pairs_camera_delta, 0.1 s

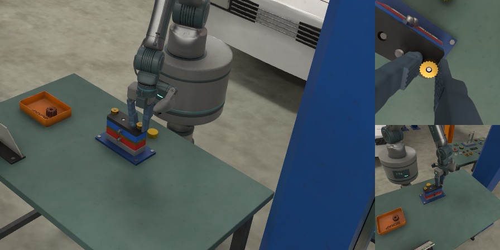R -146 5 1828, -12 82 56, 91 32 -26, 24. Base. Camera 1170, 12 -82 -56

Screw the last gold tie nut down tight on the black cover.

position x=-5 y=+3 z=-3 rotation rx=-4.0 ry=+24.3 rz=+16.9 grip=-24 | base forward=+0 left=+0 turn_left=+0.0
